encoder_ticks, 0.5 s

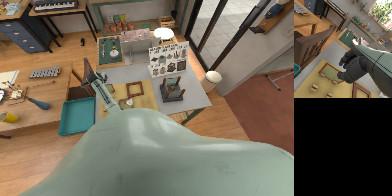R joints -23 26 78 -16 -70 26, 717 234 163, 2 0 -100, 100 -3 2, 21, tips 20 36 148, 31 76 150, 8 76 150, -13 49 80. Torso joints 773. Camera 92 -15 934, 45 -11 -89, -23 -97 0
1783,2347,2940,1864,1252,2342,21,20,36,148,31,76,150,8,76,150,-13,49,80,773

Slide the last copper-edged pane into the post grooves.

1785,2341,2884,1859,1313,2359,20,20,36,148,31,76,150,8,76,150,-13,49,80,773
